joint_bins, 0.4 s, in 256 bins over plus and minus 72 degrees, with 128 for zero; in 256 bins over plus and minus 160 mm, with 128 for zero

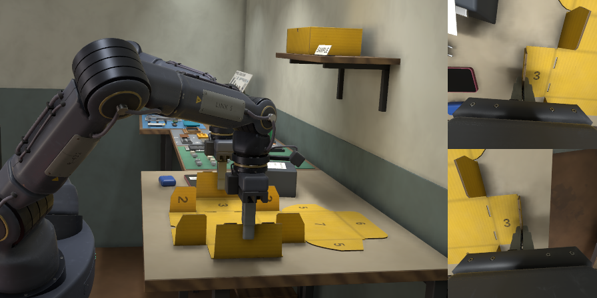R joints 23 36 48 92 -46 77 38, 484 -184 56, 0 0 -100, 0 -100 0, 2. L joints 24 36 48 92 -46 76 37, 485 186 52, 0 -1 -100, 0 -100 1, 2. Torso joints 389. Base. Camera 288 -1143 404, 15 97 -19, 99 -14 3

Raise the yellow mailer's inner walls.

126 126 129 125 130 132 128 0 126 126 129 125 130 132 128 0 128 128 128 128
